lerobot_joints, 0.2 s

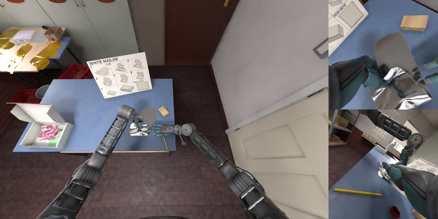R joints 12 22 -43 87 74 -47 -66, 417 15 798, 5 32 -94, 17 93 33, 28, tips 56 104 75, 27 144 97, 5 151 106, -18 145 97. L joints 17 18 -26 84 20 -85 24, 483 199 796, -49 -1 -87, -87 -2 49, 0, tips 14 -39 126, 17 -51 126, 6 -45 64, -10 -42 57. Torso joints 450. Base. Head 0 64. Camera 222 0 1593, 44 0 -90, 0 -100 0
{"right_j1.pos": 11.8, "right_j2.pos": 21.7, "right_j3.pos": -42.6, "right_j4.pos": 87.0, "right_j5.pos": 74.5, "right_j6.pos": -46.6, "right_j7.pos": -65.9, "right_grip.pos": 30, "right_thumb_x.pos": 55.6, "right_thumb_y.pos": 103.8, "right_thumb_z.pos": 74.7, "right_index_x.pos": 26.7, "right_index_y.pos": 143.8, "right_index_z.pos": 96.5, "right_middle_x.pos": 4.7, "right_middle_y.pos": 150.6, "right_middle_z.pos": 105.6, "right_ring_x.pos": -17.8, "right_ring_y.pos": 145.3, "right_ring_z.pos": 97.3, "left_j1.pos": 16.7, "left_j2.pos": 18.2, "left_j3.pos": -25.7, "left_j4.pos": 84.3, "left_j5.pos": 20.4, "left_j6.pos": -85.2, "left_j7.pos": 23.6, "left_grip.pos": 0, "left_thumb_x.pos": 14.0, "left_thumb_y.pos": -38.7, "left_thumb_z.pos": 125.9, "left_index_x.pos": 16.6, "left_index_y.pos": -51.4, "left_index_z.pos": 125.6, "left_middle_x.pos": 6.3, "left_middle_y.pos": -44.9, "left_middle_z.pos": 64.3, "left_ring_x.pos": -10.0, "left_ring_y.pos": -42.3, "left_ring_z.pos": 57.0, "t1.pos": 450.2, "forward.pos": 0.0, "left.pos": 0.0, "turn_left.pos": 0.0, "pan.pos": -0.1, "tilt.pos": 63.9}

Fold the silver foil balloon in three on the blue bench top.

{"right_j1.pos": 12.8, "right_j2.pos": 20.5, "right_j3.pos": -42.9, "right_j4.pos": 88.1, "right_j5.pos": 62.9, "right_j6.pos": -44.0, "right_j7.pos": -51.5, "right_grip.pos": 30, "right_thumb_x.pos": 55.6, "right_thumb_y.pos": 104.0, "right_thumb_z.pos": 74.8, "right_index_x.pos": 26.7, "right_index_y.pos": 143.8, "right_index_z.pos": 96.6, "right_middle_x.pos": 4.7, "right_middle_y.pos": 153.2, "right_middle_z.pos": 101.8, "right_ring_x.pos": -17.8, "right_ring_y.pos": 145.3, "right_ring_z.pos": 97.3, "left_j1.pos": 16.5, "left_j2.pos": 18.2, "left_j3.pos": -25.8, "left_j4.pos": 84.2, "left_j5.pos": 20.3, "left_j6.pos": -85.1, "left_j7.pos": 23.6, "left_grip.pos": 0, "left_thumb_x.pos": 15.3, "left_thumb_y.pos": -51.8, "left_thumb_z.pos": 121.7, "left_index_x.pos": 18.2, "left_index_y.pos": -40.6, "left_index_z.pos": 122.1, "left_middle_x.pos": 6.3, "left_middle_y.pos": -44.7, "left_middle_z.pos": 64.9, "left_ring_x.pos": -9.9, "left_ring_y.pos": -41.6, "left_ring_z.pos": 57.7, "t1.pos": 449.9, "forward.pos": 0.0, "left.pos": 0.2, "turn_left.pos": 0.0, "pan.pos": -0.1, "tilt.pos": 63.9}
